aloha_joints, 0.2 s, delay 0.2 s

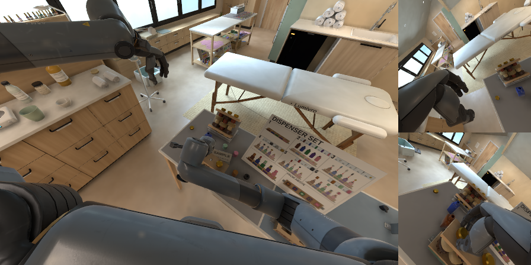R joints 27 14 -68 111 -8 -108 90, 428 45 1025, 0 0 -100, 95 -31 0, 29, tips 16 25 123, 26 70 124, 6 71 125, -14 42 57. L joints 101 95 -92 122 86 -53 39, 580 251 1293, 0 0 -100, -97 24 0, 41, tips 17 -18 123, 26 -75 124, 6 -75 124, -13 -40 67. Torso joints 829. Base. Camera 124 13 1576, 60 10 -79, 17 -99 0
[1.764, 1.653, -1.614, 2.130, 1.506, -0.924, 0.688, 0.42, 0.017, -0.018, 0.123, 0.026, -0.075, 0.124, 0.006, -0.075, 0.124, -0.013, -0.040, 0.067, 0.470, 0.244, -1.192, 1.944, -0.139, -1.888, 1.566, 0.30, 0.016, 0.025, 0.123, 0.026, 0.070, 0.124, 0.006, 0.071, 0.125, -0.014, 0.042, 0.057, 0.829, 0.000, 0.000, 0.000]

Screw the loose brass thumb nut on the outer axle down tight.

[1.767, 1.650, -1.612, 2.129, 1.508, -0.928, 0.689, 0.42, 0.017, -0.018, 0.123, 0.026, -0.076, 0.124, 0.006, -0.076, 0.124, -0.013, -0.040, 0.066, 0.499, 0.447, -1.209, 2.094, -0.005, -1.599, 1.278, 0.42, 0.016, 0.017, 0.123, 0.026, 0.075, 0.124, 0.006, 0.074, 0.125, -0.013, 0.040, 0.065, 0.828, 0.000, 0.000, 0.000]
